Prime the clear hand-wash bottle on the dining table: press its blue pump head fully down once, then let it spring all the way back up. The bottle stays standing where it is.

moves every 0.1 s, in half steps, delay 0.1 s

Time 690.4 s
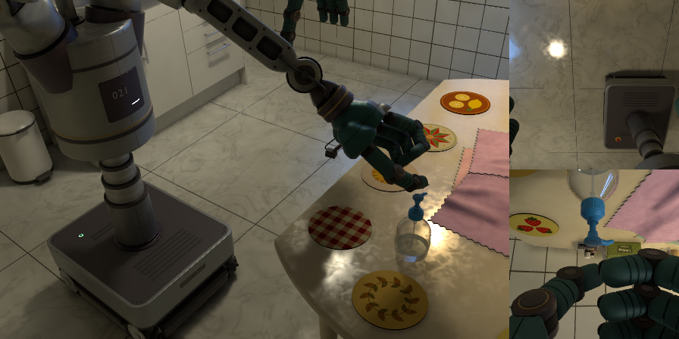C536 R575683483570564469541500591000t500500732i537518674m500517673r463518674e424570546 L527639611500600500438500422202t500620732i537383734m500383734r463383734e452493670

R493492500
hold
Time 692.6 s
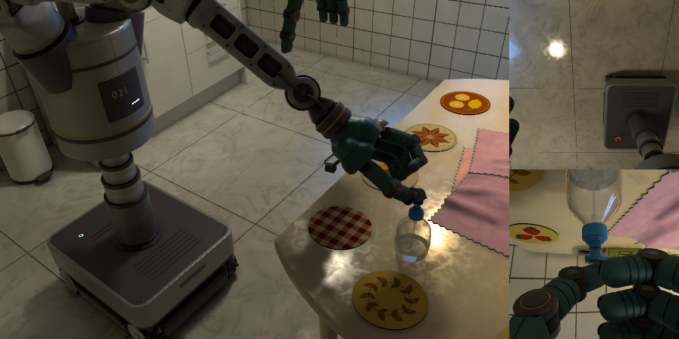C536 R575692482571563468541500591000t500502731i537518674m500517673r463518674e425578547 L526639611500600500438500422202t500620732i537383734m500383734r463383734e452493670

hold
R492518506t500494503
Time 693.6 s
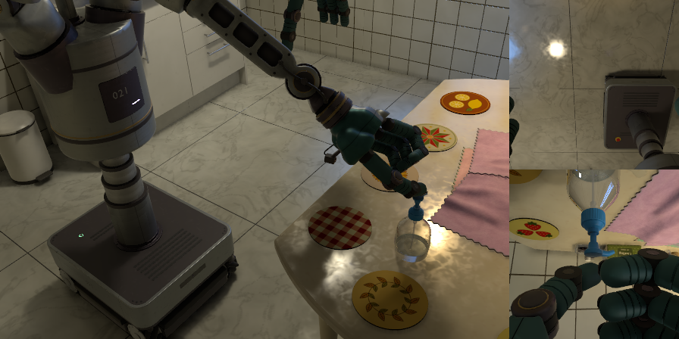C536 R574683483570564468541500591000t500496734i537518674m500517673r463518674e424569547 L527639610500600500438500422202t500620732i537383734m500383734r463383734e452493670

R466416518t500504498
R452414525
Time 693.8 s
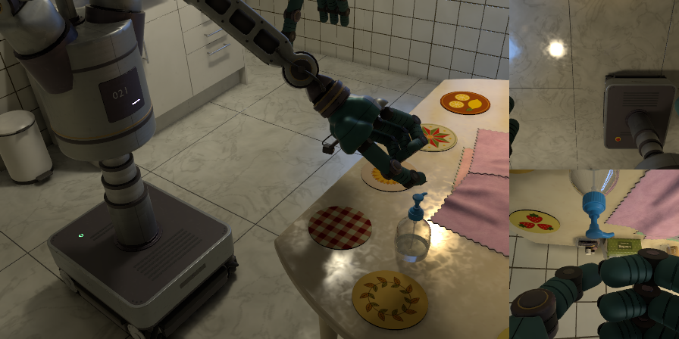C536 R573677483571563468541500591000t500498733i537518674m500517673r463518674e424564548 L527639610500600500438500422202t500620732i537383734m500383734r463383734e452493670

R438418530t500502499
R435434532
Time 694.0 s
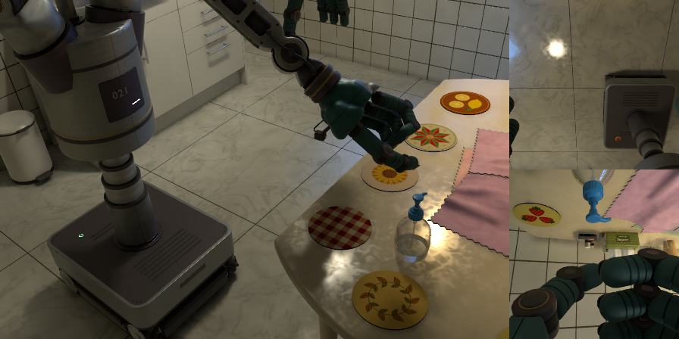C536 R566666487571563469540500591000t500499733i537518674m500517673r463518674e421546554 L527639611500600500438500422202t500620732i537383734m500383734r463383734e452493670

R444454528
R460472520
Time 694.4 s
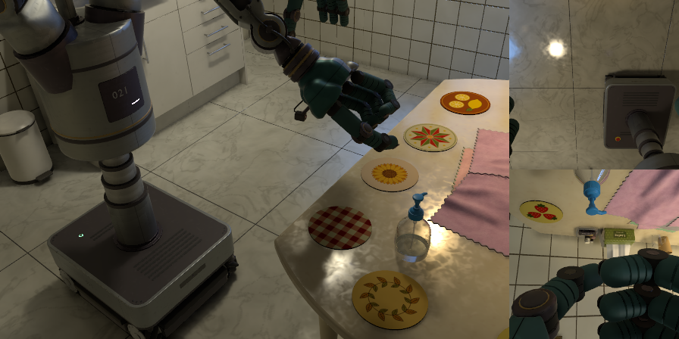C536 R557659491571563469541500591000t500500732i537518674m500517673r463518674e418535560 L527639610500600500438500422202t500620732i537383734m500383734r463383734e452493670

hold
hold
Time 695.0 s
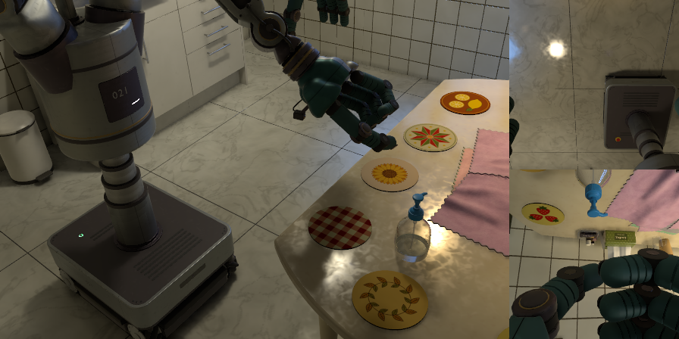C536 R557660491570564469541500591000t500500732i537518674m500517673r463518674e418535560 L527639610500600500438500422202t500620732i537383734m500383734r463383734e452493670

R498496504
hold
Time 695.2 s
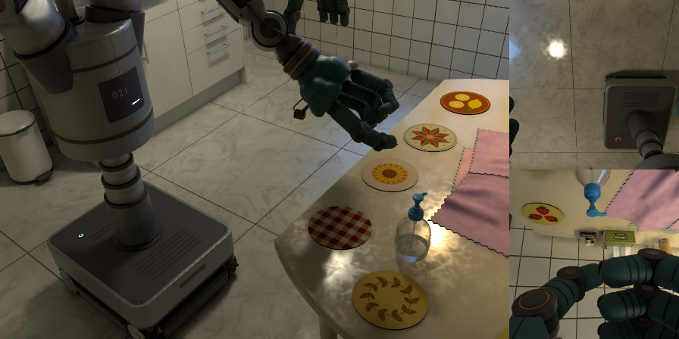C536 R557660491570564469541500591000t500500732i537518674m500517673r463518674e418534560 L527639611500600500438500422202t500620732i537383734m500383734r463383734e452493670

hold
hold
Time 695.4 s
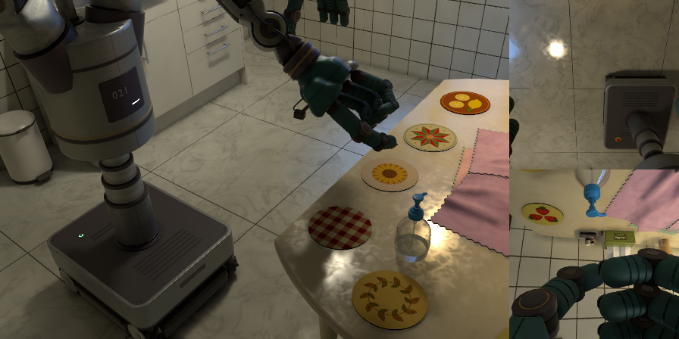C536 R557660491570564469541500591000t500500732i537518674m500517673r463518674e418535560 L527639610500600500438500422202t500620732i537383734m500383734r463383734e452493670

hold
hold
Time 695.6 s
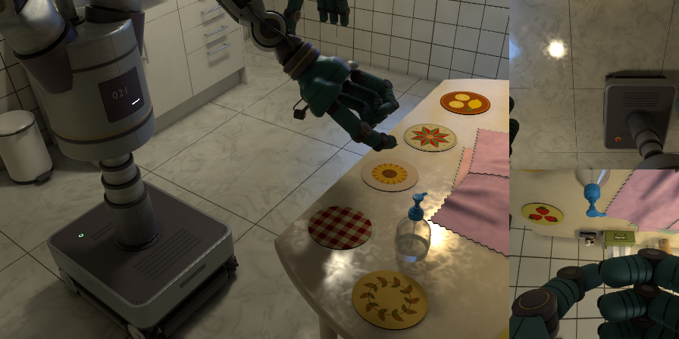C536 R557660491570564469541500591000t500500732i537518674m500517673r463518674e418535560 L527639610500600500438500422202t500620732i537383734m500383734r463383734e452493670

hold
hold
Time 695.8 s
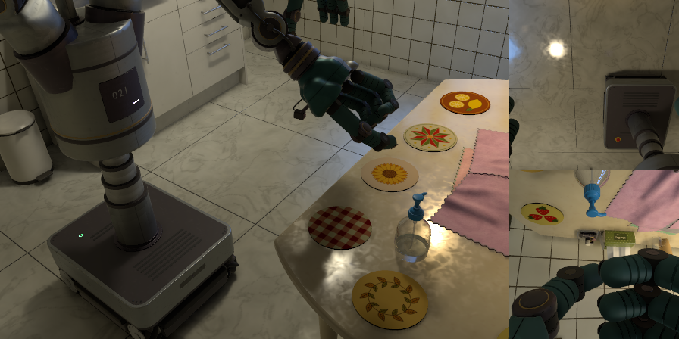C536 R557660491570564469541500591000t500500732i537518674m500517673r463518674e418535560 L527639610500600500438500422202t500620732i537383734m500383734r463383734e452493670

hold
hold
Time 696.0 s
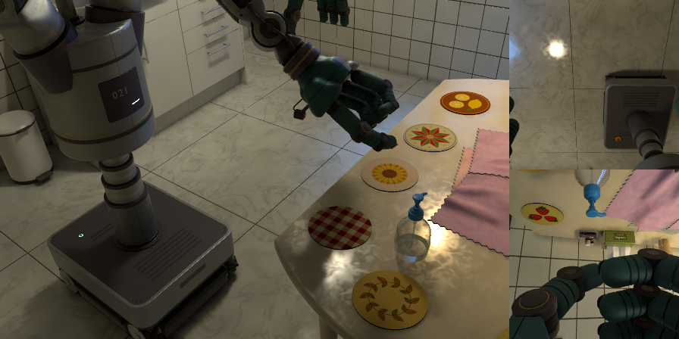C536 R557660491570564469541500591000t500500732i537518674m500517673r463518674e418535560 L527639610500600500438500422202t500620732i537383734m500383734r463383734e452493670

hold
hold
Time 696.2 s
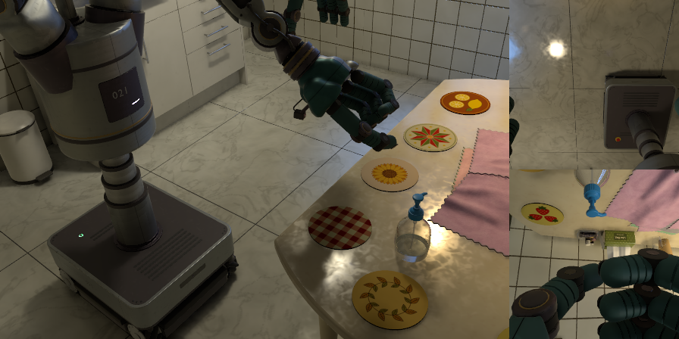C536 R557660491570564469541500591000t500500732i537518674m500517673r463518674e418535560 L527639610500600500438500422202t500620732i537383734m500383734r463383734e452493670

hold
hold
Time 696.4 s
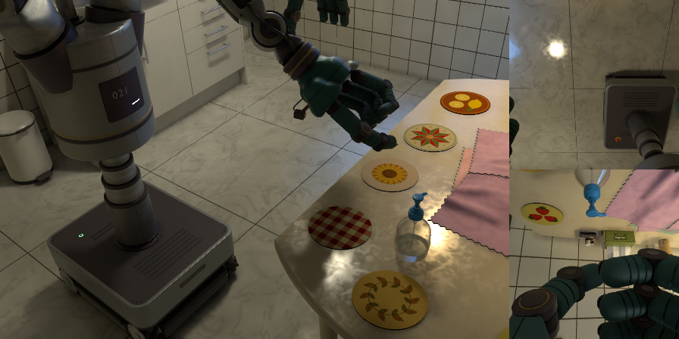C536 R557660491570564469541500591000t500500732i537518674m500517673r463518674e418535560 L527639610500600500438500422202t500620732i537383734m500383734r463383734e452493670

hold
hold
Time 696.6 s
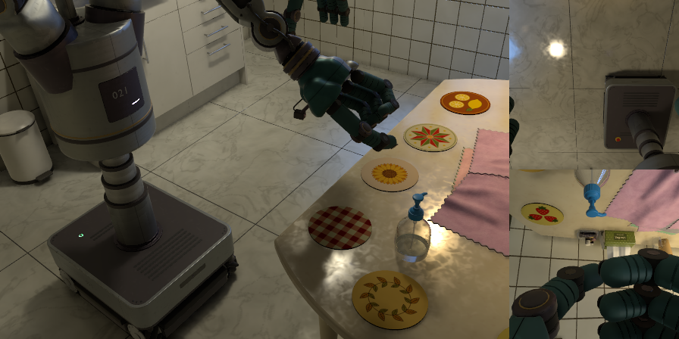C536 R557660491570564469541500591000t500500732i537518674m500517673r463518674e418535560 L527639610500600500438500422202t500620732i537383734m500383734r463383734e452493670

done
